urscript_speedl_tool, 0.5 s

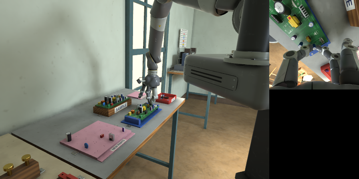R 107 365 1060, -2 100 4, -38 -5 92, 6, tips 0 -15 175, 30 103 174, 0 14 177, -30 94 176. Base. Camera 419, 0 26 96, 100 -1 0

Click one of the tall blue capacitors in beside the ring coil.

speedl(in_tool([0.000, -0.001, 0.007, 0.00, 0.00, 0.00]), a=5)
rq_move(255)
set_thumb([0.000, 0.000, 0.000])
set_index([0.000, 0.000, 0.000])
set_middle([0.000, 0.000, 0.000])
set_ring([0.000, 0.000, 0.000])
set_base([0.000, 0.000, 0.000])
